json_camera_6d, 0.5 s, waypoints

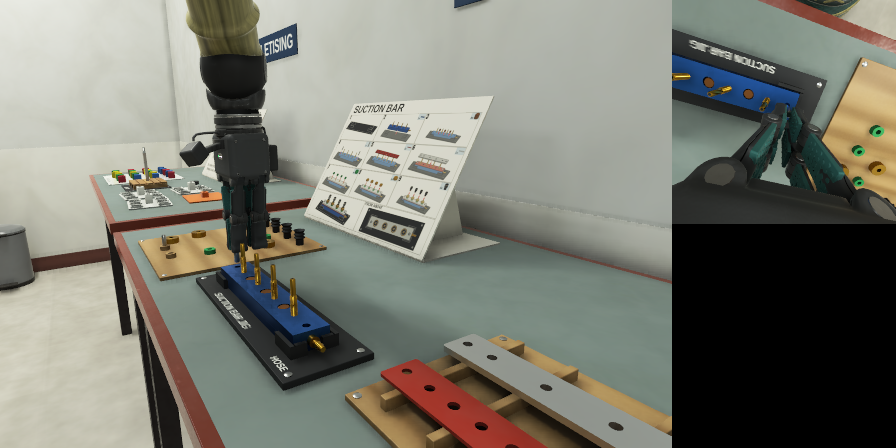R -129 19 642, 2 97 24, -51 -19 84, 7. Camera 1019, -2 -97 -24
{"arm": {"position": [-0.129, 0.019, 0.642], "rotation": [-0.858, 0.141, -0.494, -0.513, -0.194, 0.836], "gripper": 0.007}}

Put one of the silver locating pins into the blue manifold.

{"arm": {"position": [-0.128, 0.029, 0.643], "rotation": [-0.858, 0.141, -0.494, -0.513, -0.194, 0.836], "gripper": 0.000}}
